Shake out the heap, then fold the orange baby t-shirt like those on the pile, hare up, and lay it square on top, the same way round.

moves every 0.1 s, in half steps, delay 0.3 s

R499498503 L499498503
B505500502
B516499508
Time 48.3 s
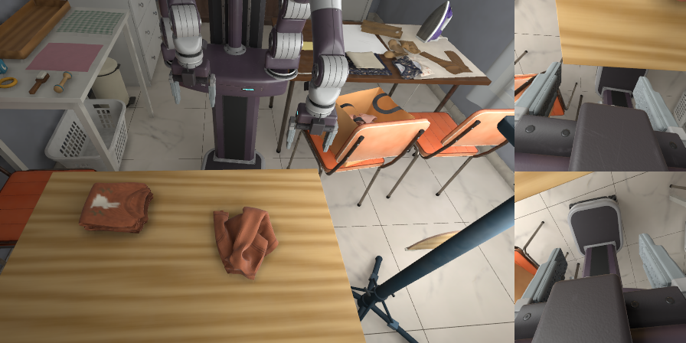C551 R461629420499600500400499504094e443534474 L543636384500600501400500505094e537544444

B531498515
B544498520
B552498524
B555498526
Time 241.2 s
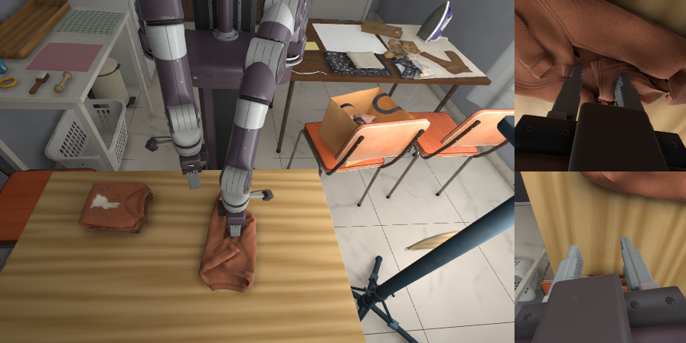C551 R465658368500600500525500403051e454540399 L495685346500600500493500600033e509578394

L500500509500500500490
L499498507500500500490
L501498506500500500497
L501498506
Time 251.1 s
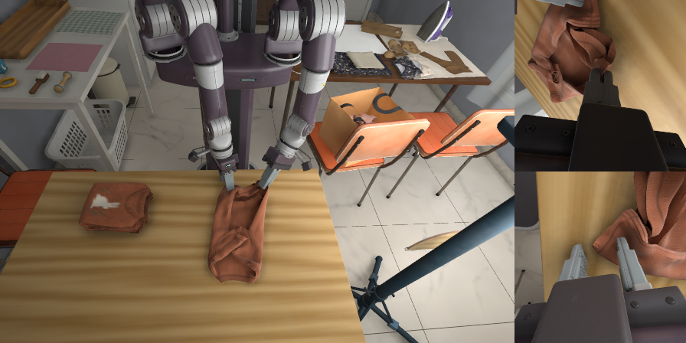C551 R488686385512598483542479412042e468564412 L515676377458581459569558543003e539561410

R504506491497500499500e503508496
R504504491494500496494
R504504491490498494500
R505504488489498492493
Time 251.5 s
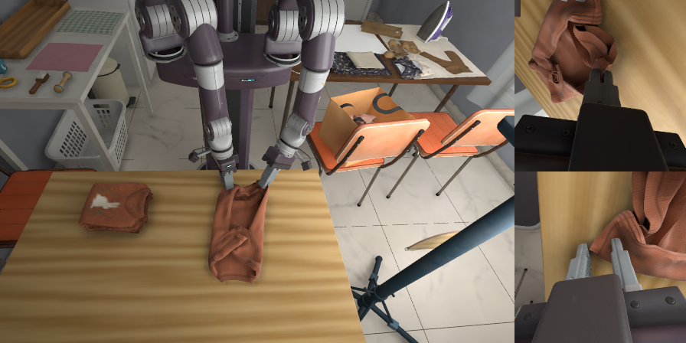C551 R487686385511598485542481411024e468564411 L515676377458581459569558543003e539561410

R502504495488500490500
R502502495486500489495
R502502495483498488500
R504502491482498487496
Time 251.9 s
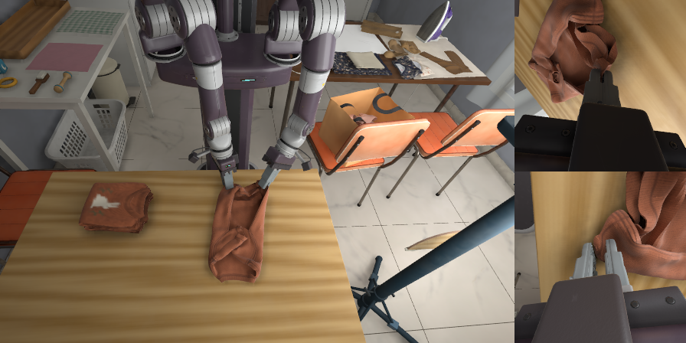C551 R488686384516596479541474413016e467565413 L515676377458581459569558543003e539561410

R502502495487500491500
R500504496493500495500
R502504495496500497495
hold
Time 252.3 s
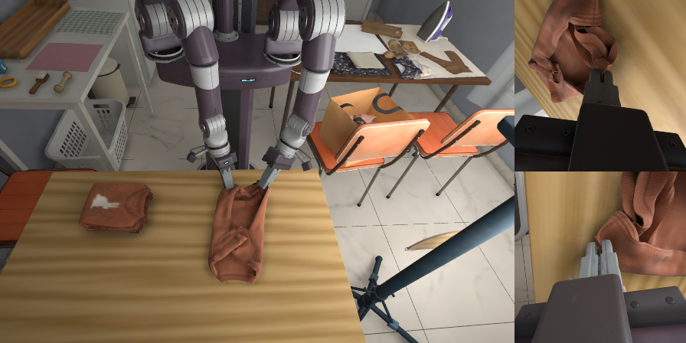C551 R489686383523592468539461417006e466566415 L515676377458581459569558543003e539561410

hold
hold
hold
R498498496
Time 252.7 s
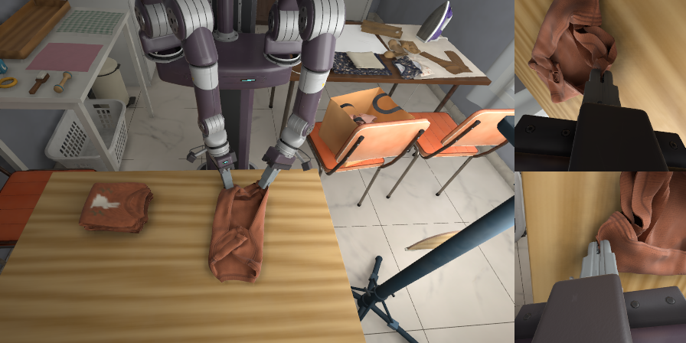C551 R489686383524592467539460417003e466567415 L515676377458581459569558543003e539561410

R495492496498498501500
R491486500498496501500
R490480503498496501500
R488480504499498503500 L499498503
R487484502499498503500
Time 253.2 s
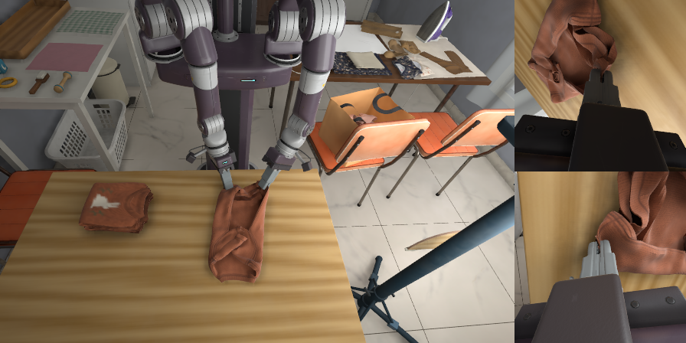C551 R488685382524591467540460418003e465565415 L515676377458581459569558543003e539561410

R487486500497496504500
R484488499497494504500
R481488498497494504500
R477490498496494506500
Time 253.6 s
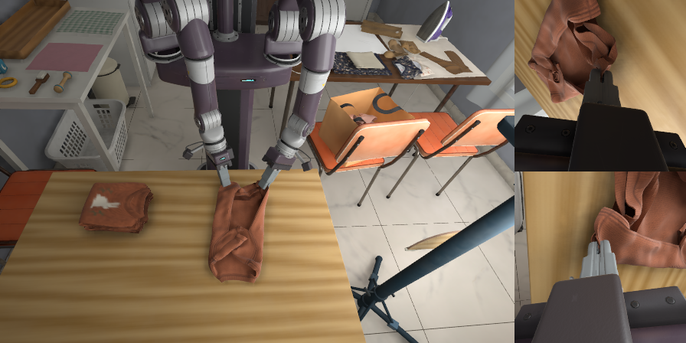C551 R486682382523591466543459419003e463562415 L515676377458581459569558543003e539561410

R477490498496494506500
R477492498498494505500
R479494499497494504500
R484496499497496504500
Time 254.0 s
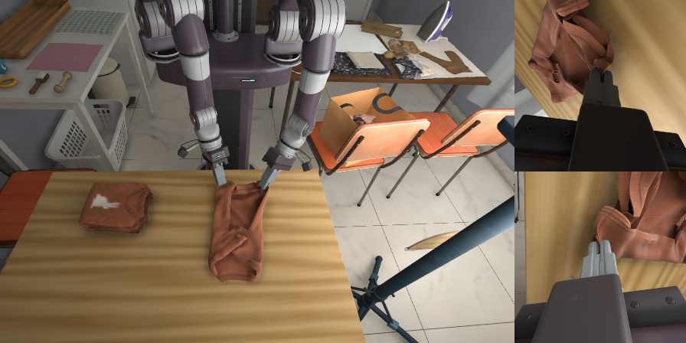C551 R482680381521591466548459422003e461560415 L515676377458581459569558543003e539561410

R491496500497498504500
hold
hold
hold
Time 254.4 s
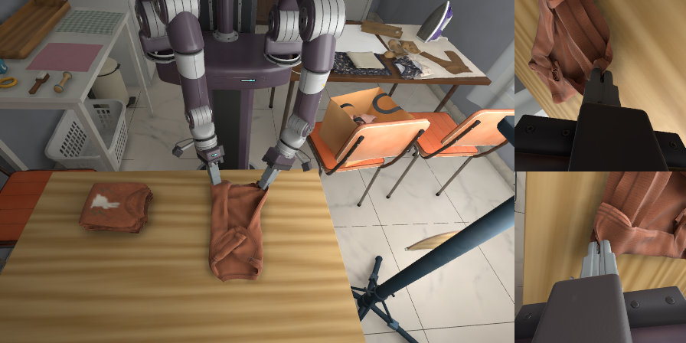C551 R478679381520591465551459424003e459559415 L515676377458581459569558543003e539561410

R496500502503500501500 L499500503498502487500
L500500504496504475500
R497500504505502502500 L498500505496504471500
R497498504505502502500 L499500507495504469500
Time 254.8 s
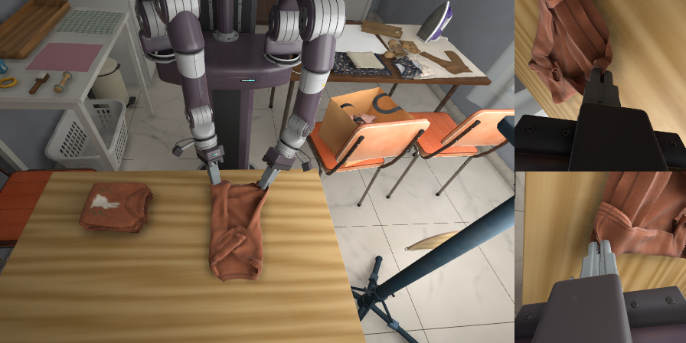C551 R478679381520592465552460424003e459559415 L516676377460582459571556542003e538560411

R499498503505502502500 L501500506495504469500
R499500503504502503500 L501500506495502469500e460496527
R497500504504502503500 L502500504496502471500
R496500502505502502500 L502500504499504471500e464496509
